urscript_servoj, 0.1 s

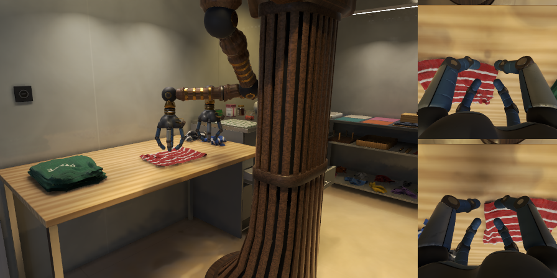R joints 57 51 -108 114 47 -91 18, 528 -155 921, 2 0 -100, 71 70 2, 52, tips 0 -36 179, 36 0 179, 0 36 179, -36 0 179. L joints -78 56 109 114 -50 -88 -87, 530 145 922, 2 0 -100, -70 71 -1, 51, tips 0 36 179, 36 0 179, 0 -35 179, -36 0 179. Torso joints 530. Base. Camera -703 1117 1319, 68 -70 -22, -72 -70 0
servoj([0.9938, 0.8981, -1.8803, 1.9889, 0.8201, -1.5938, 0.3078]) # right
rq_move(187) # right
set_thumb([0.000, -0.036, 0.179]) # right
set_index([0.036, 0.000, 0.179]) # right
set_middle([0.000, 0.036, 0.179]) # right
set_ring([-0.036, 0.000, 0.179]) # right
servoj([-1.3655, 0.9698, 1.9107, 1.9815, -0.8758, -1.5279, -1.5206]) # left
rq_move(188) # left
set_thumb([0.000, 0.036, 0.179]) # left
set_index([0.036, 0.000, 0.179]) # left
set_middle([0.000, -0.035, 0.179]) # left
set_ring([-0.036, 0.000, 0.179]) # left
set_torso([0.530])
set_base([0.000, 0.000, 0.0000])

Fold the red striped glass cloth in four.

servoj([1.0382, 0.8880, -1.9287, 2.0538, 0.8085, -1.6224, 0.3408]) # right
rq_move(186) # right
set_index([0.035, 0.000, 0.179]) # right
servoj([-1.4329, 0.9683, 1.9617, 2.0480, -0.8632, -1.5468, -1.5332]) # left
set_middle([0.000, -0.035, 0.178]) # left
